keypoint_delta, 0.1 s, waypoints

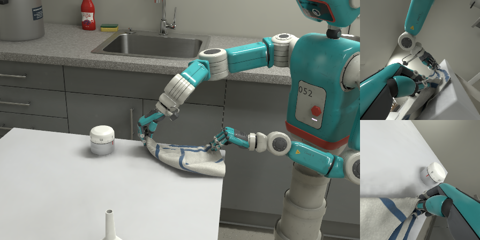R -65 505 911, 0 99 -14, -100 0 -3, 0, tips 10 27 83, 13 36 83, 1 33 84, -8 28 80, -18 30 72. L 107 502 903, -78 62 9, 62 79 -3, 0, tips 13 -27 83, 16 -34 83, 3 -27 83, -8 -29 81, -18 -30 72. Camera 1452, 2 43 90, 100 -4 0

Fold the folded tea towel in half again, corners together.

R500501499499499500499499500t502522492i500489496m502494497r500500500l500501500 L499498499502502502502502502t499482492i497511495m500502498r500500500l500498500
